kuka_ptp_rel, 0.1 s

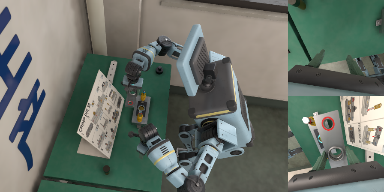R joints 140 10 -88 75 -74 99 -21, 539 -14 1009, 0 0 -100, 100 -4 0, 56. L joints 152 69 -102 119 -73 100 24, 422 338 976, -1 1 -100, -45 -89 -1, 70. Torso joints 327. Base. Camera 446 909 2260, 1 -59 -81, -99 -11 6

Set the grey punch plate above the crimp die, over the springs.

R: PTP_REL {A1 -0.27, A2 -1.39, A3 0.09, A4 -1.03, A5 -0.19, A6 -0.04, A7 -0.52}
R: GRIP(45.8)
L: PTP_REL {A1 -0.24, A2 0.03, A3 -0.15, A4 0.05, A5 -0.18, A6 -0.21, A7 -0.04}
SET_torso({t1 1.7})
